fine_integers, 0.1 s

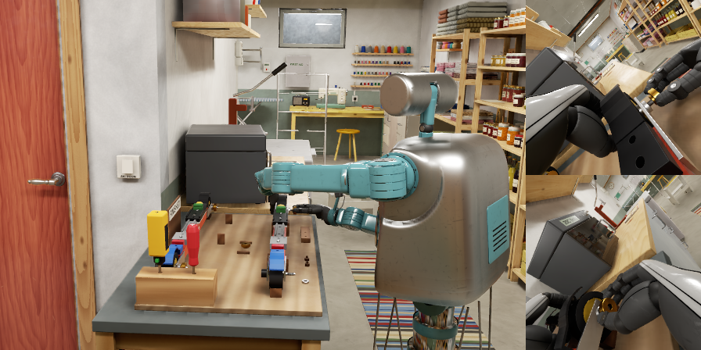R 593 -136 946, 81 58 0, 57 -80 -17, 20, tips 16 28 124, 24 61 125, 6 64 125. L 661 -82 950, 20 -28 -94, -54 77 -34, 6, tips 15 -33 124, 16 -63 125, 6 -45 63. Base. Camera -526 1469 1495, 61 -76 -21, -78 -63 1
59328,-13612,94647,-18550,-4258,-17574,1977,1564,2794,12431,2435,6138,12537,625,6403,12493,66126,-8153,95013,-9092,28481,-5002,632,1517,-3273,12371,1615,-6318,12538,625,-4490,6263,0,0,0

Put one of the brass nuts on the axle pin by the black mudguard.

59736,-13337,94645,-18564,-4216,-17538,514,1709,4116,12087,2320,5397,12362,606,5851,12297,65947,-8285,95009,-9054,28509,-4994,0,1863,-5087,11760,1908,-4242,11740,623,-4494,6256,5,-23,0
